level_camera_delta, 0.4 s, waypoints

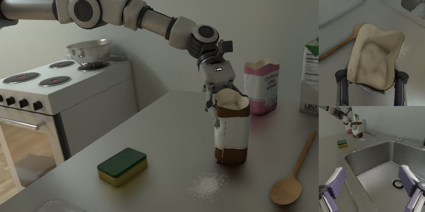R -401 263 132, 89 7 45, 45 4 -89, 96. L 128 266 562, 15 63 -76, -98 0 -19, 55. Camera 1272, -4 37 93, 99 11 0

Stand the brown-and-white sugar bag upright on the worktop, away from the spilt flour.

R501500500500500500500 L501503500500499500492
